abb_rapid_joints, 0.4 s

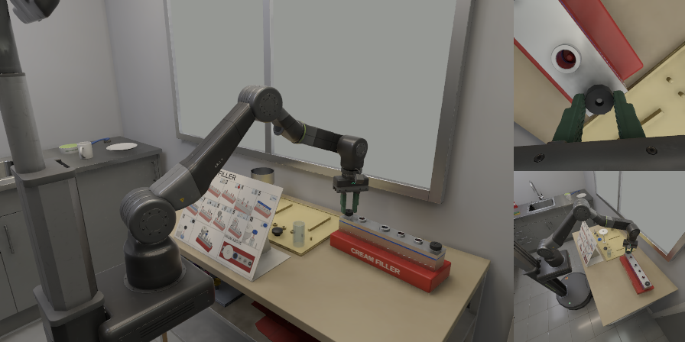R joints 11 61 49 0 70 115, 710 -191 135, 0 0 -100, -81 59 0, 30. Torso joints 545. Base. Camera -298 -807 665, 65 70 -32, 73 -69 -2
MoveAbsJ [10.9,60.8,48.9,0.0,70.4,115.2], vmax, fine, tool0;
g_MoveTo 30.0;
Set_torso [544.7];
Set_base [0.0,0.0,0.0];

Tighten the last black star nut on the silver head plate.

MoveAbsJ [10.8,60.9,48.9,-0.1,70.3,149.5], vmax, fine, tool0;
g_MoveTo 0.0;
Set_base [0.0,-0.2,0.0];
